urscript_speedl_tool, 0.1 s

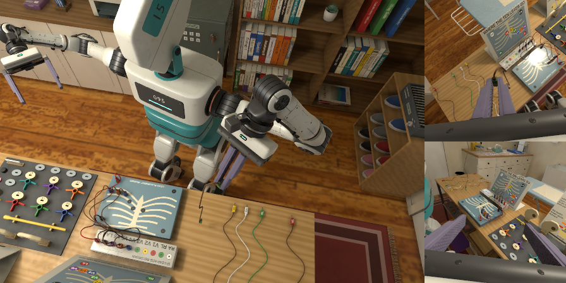R -630 793 711, 50 44 -75, -83 0 -56, 128. L 39 635 283, -35 87 -35, -71 0 70, 11. Base. Camera 1145, 2 84 53, 100 -2 0

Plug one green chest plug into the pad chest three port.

speedl(in_tool([0.000, 0.000, 0.000, 0.00, 0.00, 0.00]), a=5) # right
rq_move(0) # right
speedl(in_tool([0.000, 0.000, 0.000, 0.00, 0.00, 0.00]), a=5) # left
rq_move(255) # left
set_base([0.000, 0.000, 0.00])
